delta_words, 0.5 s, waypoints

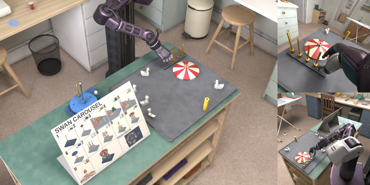R 171 1330 1481, 26 93 27, 72 0 -69, 17, tips 13 19 105, 13 60 105, 5 37 62, -8 34 56, -18 33 50. Base. Camera 2197, 0 74 68, 100 0 0

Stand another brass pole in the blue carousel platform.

R right 9 down 33 away 10 close 7t500505499i500496499m500500500r500500499l500500500 B500500500
